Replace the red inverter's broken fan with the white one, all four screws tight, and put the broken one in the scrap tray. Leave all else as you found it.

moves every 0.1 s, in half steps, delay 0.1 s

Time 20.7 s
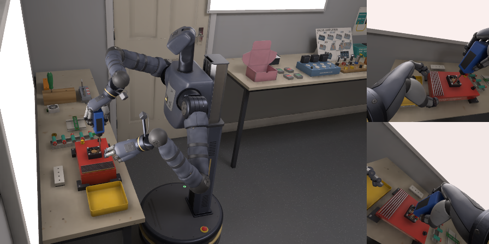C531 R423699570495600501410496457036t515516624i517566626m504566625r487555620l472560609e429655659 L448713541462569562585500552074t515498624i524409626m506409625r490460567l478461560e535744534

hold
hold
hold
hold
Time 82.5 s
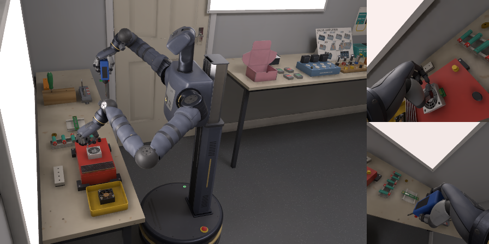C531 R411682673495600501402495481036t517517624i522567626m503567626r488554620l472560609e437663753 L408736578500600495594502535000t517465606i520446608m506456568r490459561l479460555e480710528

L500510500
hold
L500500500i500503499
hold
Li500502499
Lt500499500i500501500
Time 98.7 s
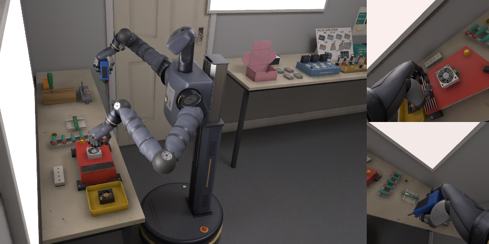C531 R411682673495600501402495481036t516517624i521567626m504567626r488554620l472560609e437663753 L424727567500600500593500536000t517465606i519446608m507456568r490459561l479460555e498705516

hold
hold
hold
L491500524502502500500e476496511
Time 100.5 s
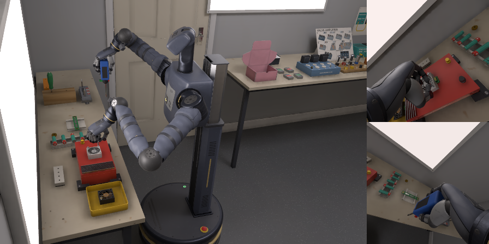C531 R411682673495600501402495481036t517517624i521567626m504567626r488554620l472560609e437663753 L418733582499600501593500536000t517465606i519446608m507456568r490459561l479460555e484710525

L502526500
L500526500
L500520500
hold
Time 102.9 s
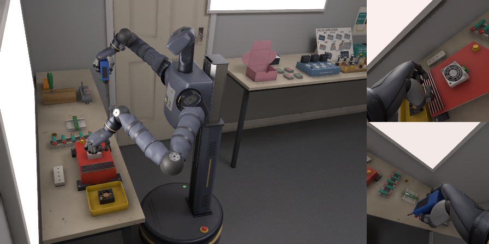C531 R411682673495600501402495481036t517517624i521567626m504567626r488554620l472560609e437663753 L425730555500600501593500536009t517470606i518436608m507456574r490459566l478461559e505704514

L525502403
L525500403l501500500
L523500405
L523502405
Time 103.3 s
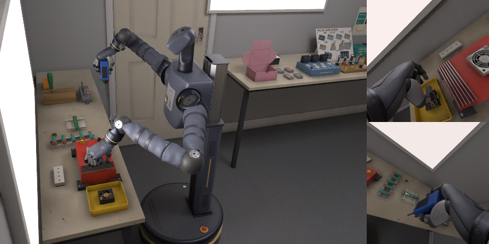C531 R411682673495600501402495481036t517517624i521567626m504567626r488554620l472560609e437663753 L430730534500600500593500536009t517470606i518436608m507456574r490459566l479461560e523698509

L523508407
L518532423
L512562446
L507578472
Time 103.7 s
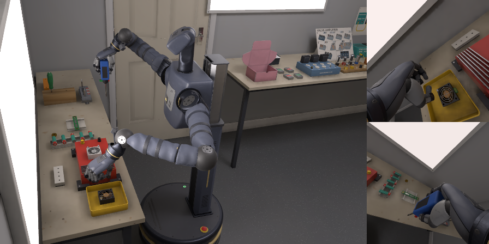C531 R411682673495600501402495481036t517517624i521567626m504567626r488554620l472560609e437663753 L434735516500600501593499536009t517470606i518436608m507456574r490459566l479461560e535693509

L504578490
L502564500
L500544502
L500522502
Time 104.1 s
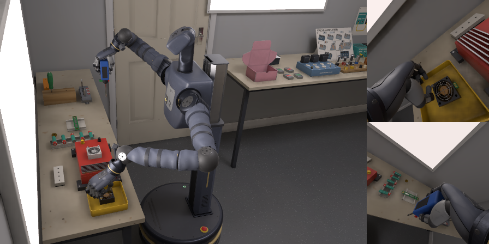C531 R411682673495600501402495481036t517517624i521567626m504567626r488554620l472560609e437663753 L434751513500600501593499536009t517470606i518436608m507456574r490459566l479461560e537695509

hold
Rt501541486
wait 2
L500502500500502500500
L500506500498504500500
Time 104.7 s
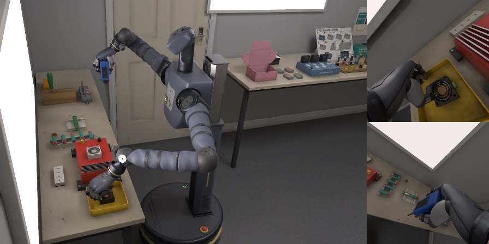C531 R411682673495600501402495481036t516517624i521567626m504567626r488554620l472560609e437663753 L434753513500600500593500536009t517470606i518436608m507456574r490459566l479461560e536695509

L502510500
L502510500500502500500
L500506500
L500502500
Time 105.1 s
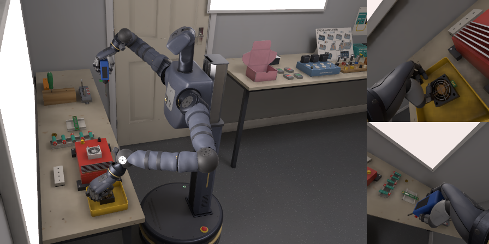C531 R411682673495600501402495481036t516517624i521567626m504567626r488554620l472560609e437663753 L434754513500600500594500534009t517470606i518436608m507456574r490459566l479461560e537696509

hold
hold
Lt500495500i500506499
hold
hold
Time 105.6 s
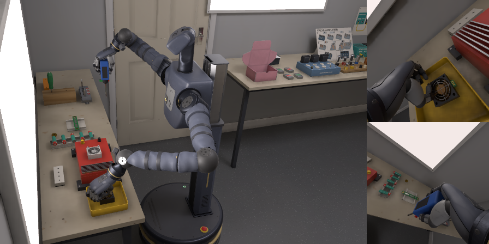C531 R411682673495600501402495481036t516517624i521567626m504567626r488554620l472560609e437663753 L434755513500600500594500534005t517468606i518438608m507456574r490459566l479461560e536696509

Li501505500
Li500505500
Lt500499500
Lt500498500i500505500
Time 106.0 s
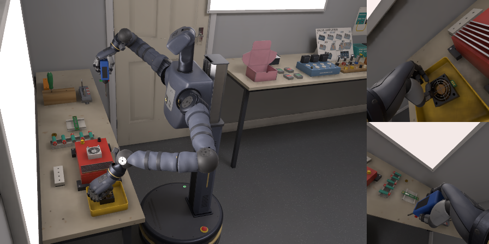C531 R411682673495600501402495481036t516517624i521567626m504567626r488554620l472560609e437663753 L434755513500600500594500534000t517465606i519445608m507456574r490459566l479461560e536696509

Lt500497500
Lt501499499i501502499
Lt501498498i501502498m500500497r500500497l500500498
hold
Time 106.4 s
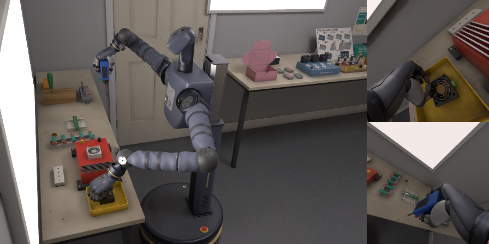C531 R411682673495600501402495481036t516517624i521567626m504567626r488554620l472560609e437663753 L434754513500600500594500534000t517465607i519446608m507456574r490459566l479461560e536696509

Lt500495498i500504498m500500497r500500497l501500497
L500490500m500500497r500500497l501500497
L500472500
L502456500t501496498m500500497r500500497l500499498
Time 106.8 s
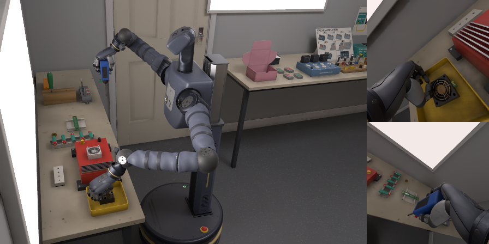C531 R411682673495600501402495481036t516517624i521567626m504567626r488554620l472560609e437663753 L434753513500600500594500534000t517465607i519446608m507456570r490459562l479461556e536696509

L502448500
L500434502
L498416502m500500498r500499499l500499499
L497412520
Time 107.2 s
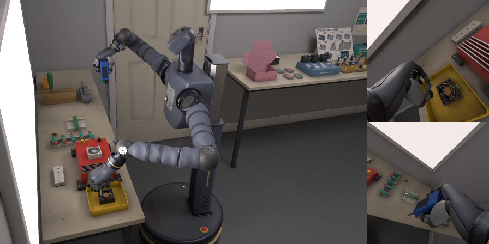C531 R411682673495600501402495481036t516517624i521567626m504567626r488554620l472560609e437663753 L434740513500600500594500534000t517465607i519446608m507456567r490459560l479460554e537693509

L491424550e474498497
L484450576e458508497
L481478593500498500500
L479496601
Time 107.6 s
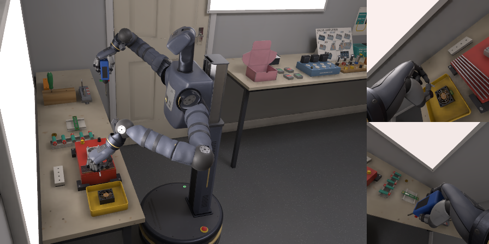C531 R411682673495600501402495481036t516517624i521567626m504567626r488554620l472560609e437663753 L432726526500600500594500534000t517465607i519446608m507456566r490459559l478459554e532693508

L479500603
L479502603
L481502601500498500500
L483502593
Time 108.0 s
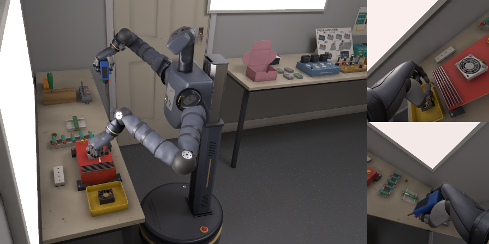C531 R411682673495600501402495481036t516517624i521567626m504567626r488554620l472560609e437663753 L427726549500600500594500535000t518465607i519446608m507456566r490459559l478459554e516700510

L484506580e429516522
L486508566
L489508552
L493506534
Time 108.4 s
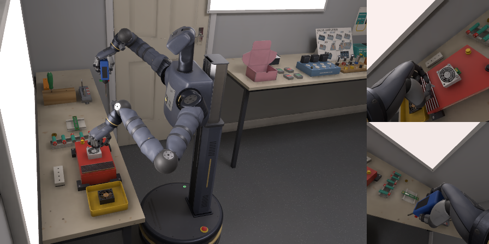C531 R411682673495600501402495481036t516517624i521567626m504567626r488554620l472560609e437663753 L424727565500600500593500536000t518465607i519446608m507456566r490459559l478459554e499704516

L498502514
hold
hold
hold
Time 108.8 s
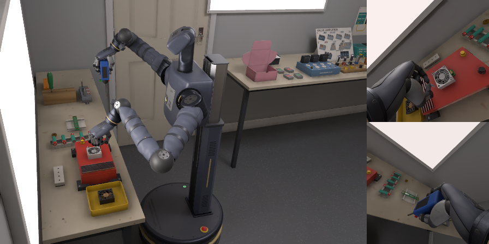C531 R411682673495600501402495481036t516517624i521567626m504567626r488554620l472560609e437663753 L424728569500600500593500536000t518465607i519446608m507456566r490459559l478459554e495706518

L498508508500500502500
L494516516498500504500
L496518512
L500514504
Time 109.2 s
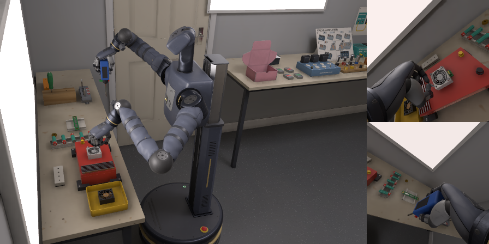C531 R411682673495600501402495481036t516517624i521567626m504567626r488554620l472560609e437663753 L423730571498600499593502536000t518465607i519446608m507456566r490459559l478459554e494707518

L502512500
L502510500
L500504500
hold
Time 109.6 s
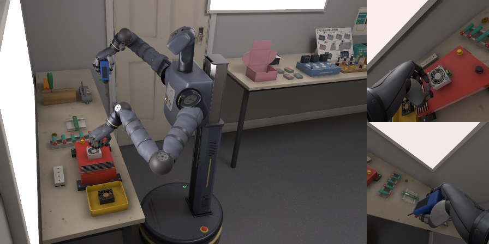C531 R411682673495600501402495481036t516517624i521567626m504567626r488554620l472560609e437663753 L423733571498600499593502536000t518465607i519446608m507456566r490459559l478459554e495708519

hold
hold
L502512500
L500526500498500500500
L500528500
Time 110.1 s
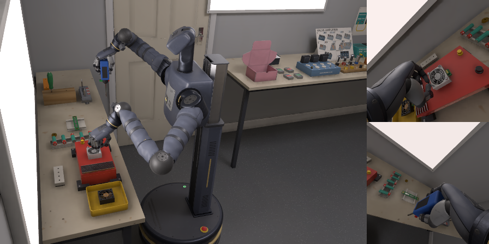C531 R411682673495600501402495481036t516517624i521567626m504567626r488554620l472560609e437663753 L423733571498600499593502536000t518465607i519446608m507456566r490459559l478459554e495709519

L502522500
L502510500
L500502500500500500500
L500500500t500496498
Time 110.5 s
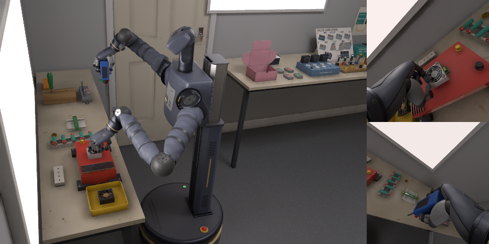C531 R411682673495600501402495481036t516517624i521567626m504567626r488554620l472560609e437663753 L423738571498600498593502536000t517465607i519446608m507456566r490459559l478459554e496711519

Li501503498m500500501
L500496500t500497499i501502499
L500474500t500499500i500501500
L500448500502500500500t500501500i499499500m500500499
L504438492510500504500t500507500i498491500m500500502r500500502l500500502
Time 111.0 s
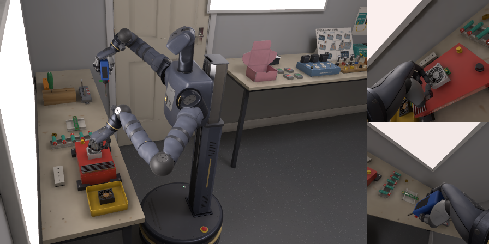C531 R411682673495600501402495481036t516517624i521567626m504567626r488554620l472560609e437663753 L423734571498600498593502536000t517464607i519447608m507456567r490459559l478459554e495710519

L508440484522500509500t499514500i498483500m500501503r500501504l500502503e537476477
L509450478528498511500t498520503i497477499m500502504r500501505e557480470
R504496492 L509460476532498513500t497518510i497475512m499500505r500501504l501501503
R503498466500496500500 L509466476532500513500t498520516i498480517m499499504
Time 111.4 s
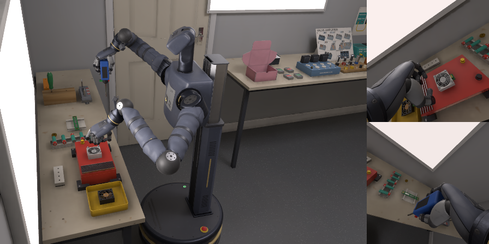C531 R411682673495600501402495481036t516517624i521567626m504567626r488554620l472560609e437663753 L424722568492599515593502537023t516480609i516427608m507458570r490460563l478461557e501705515

R504500436500494500500 L509466476532500513500t501514513m500499503r500500502
R505502410500492500500 L507468474534498515500m500500502l500500502
R507502394500490500500i499473489 L509468474534498515500t501502502i500497501m500500501
R509500392500488500500e459472405 L509468476532498513500t499501501i500497501
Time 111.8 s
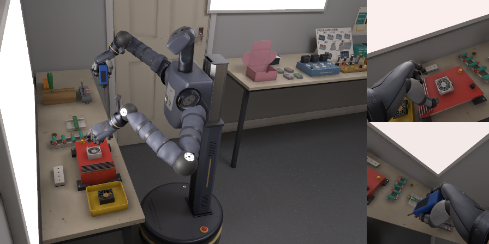C531 R412682657495600501403495476036t516517624i521567626m504567626r488554620l472560609e430659743 L425715563482590539592502538048t516497623i515411625m506457574r490460566l479461559e517702510

R509500394500488502500e469470405 L509468478532498513500
R509500394498490502500e475474405 L509468478532498515500
R509500394498490500500 L509468478532500515500
R509502392500488500500 L509468478534500513500
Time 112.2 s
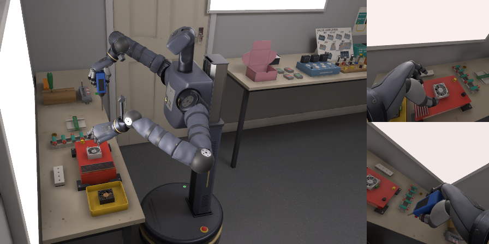C531 R414683633495600500405495468036t516516624i522567626m504567626r488554620l472560609e422653721 L427707559472575560592502540050t515498624i515408626m506457574r490460566l479461560e532696509

R509502392500488500500 L509468478534498513500
R509502394498490500500 L507468478532498515500
R507502396498492502500e505492408 L507468480532500515500
R507504396498492502500e511492408 L507470482532500513500
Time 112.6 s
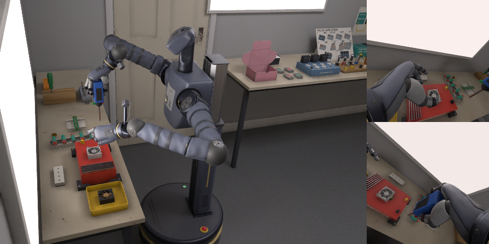C531 R415684609495600500408496461036t516516624i522567626m504567626r488554620l472560609e420652699 L428699555465554576591501541050t515498624i515408626m506457574r490460566l479461560e544687510

R509506394498494500500e515498406 L506474488532498513500
R507510396e519504405 L490490516526498511500
R507512402e526504411 L475506547518498505500
R504510422e528494433 L474512555
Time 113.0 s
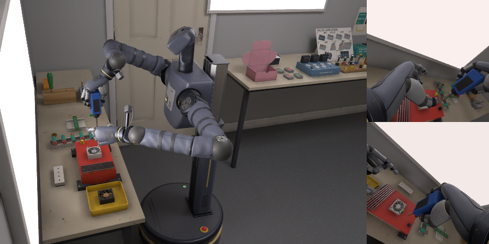C531 R417686585495600500410496458036t516516624i522567626m504567626r488554620l472560609e423651677 L427695556461534585591500542050t515498624i515408626m506457574r490460566l479461560e548682510

R503506448e527484457 L479512545502500502500
R501500476e515486482 L491506526
L498500512
Rt503541486i498473489
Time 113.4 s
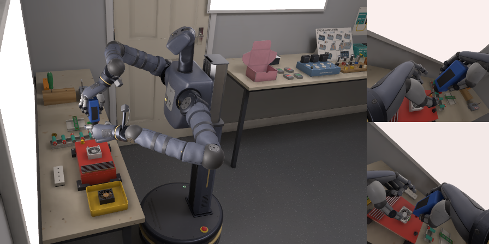C531 R417688575495600499410495458036t516516624i522567626m504567626r488554620l472560609e428649666 L424697563460532586591500542050t515498624i515408626m506457574r490460566l479461560e541691509

hold
hold
hold
Ri496472488 L493508520
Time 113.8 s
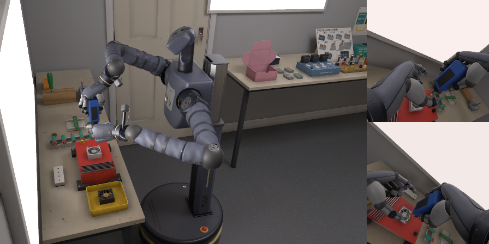C531 R417688575495600499410495458036t516516624i524566626m504567626r488554620l472560609e428649666 L423697564460532586591500542050t515498624i515408626m506457574r490460566l479461560e541691509

L483516540500498500500
L479518549
Ri498473489 L483514546
L497508534500498500500
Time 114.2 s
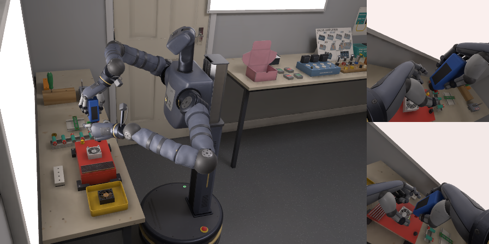C531 R417688575495600499410495458036t516516624i521567626m504567625r488554620l472560609e428649666 L420700572459532586590500543050t515498624i515408626m506457574r490460566l479461560e535697509

L511502520
L514500512
Ri500474490 L514500510
L514500508
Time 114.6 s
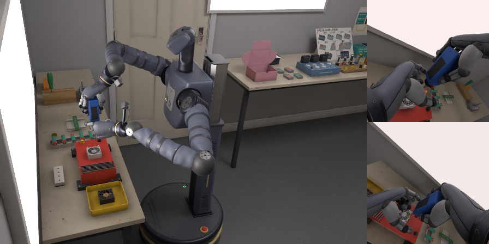C531 R417688575495600499410495458036t517516624i519567626m503567625r488553619l472560609e428649666 L422701576459532585590500544051t515498624i515406625m506457574r490460566l479461560e534699510

L514500508i500504500
L510500506i500506500
L502498500
L492496486
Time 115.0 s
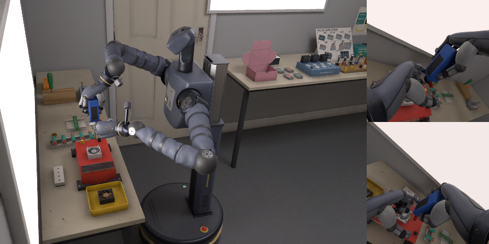C531 R417688575495600499410495458035t517516624i519567626m503567625r488553619l472560609e428649666 L424701577459532585590500544051t515498624i515406625m506457574r490460566l479461560e536698509

Rt501542486r501501500 L487494472
L505486454
L528480441498500498500i500499500
Rt501541486r501498500 L552482441492498496500
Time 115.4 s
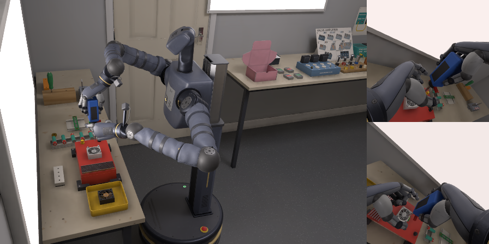C531 R417688575495600499409495458035t517517624i519567626m503567625r488553619l472560609e428649666 L423699569459532585590500543050t515498624i515409625m506457574r490460566l479461560e538695509

R506498500 L567492448486496494500
R520514487 L577502460482496491500e587400536
R531532477500498502500t500541486r500502501 L583508468478494487500e589424546
R527538479 L587512470476494485500e586440554
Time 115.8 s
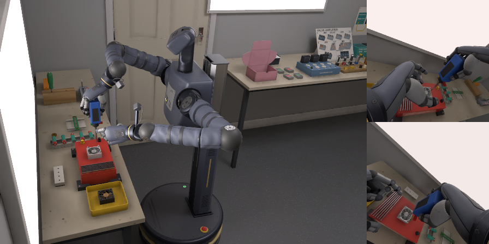C531 R420691573495600499410495458035t517517624i519567626m503567625r488553620l472560609e428650665 L438698558458544579588500547050t515498624i515409625m506457574r490460566l479461560e556673514

R516532490 L587512470474494485500e582446562
R506518498 L581512474476496485500e576460562
L575510478478496487500
L559510480482496489500
